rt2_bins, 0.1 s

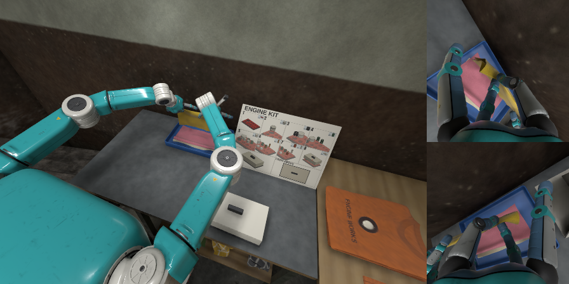R 729 -135 176, 61 7 -79, -75 -27 -60, 0, tips 0 -6 124, 83 0 119, 0 7 125, -76 0 122. L 717 42 174, 63 0 -78, 74 33 59, 0, tips 0 6 125, 75 0 122, 0 -5 127, -75 0 121. Base. Camera 31 -405 782, 64 25 -72, 39 -92 3

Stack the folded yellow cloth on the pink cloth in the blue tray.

0 129 128 127 128 128 128 255 128 128 128 128 128 128 128 128 128 128 128 128 129 128 127 128 128 128 255 128 128 128 128 128 128 128 128 128 128 128 128 128 128 128
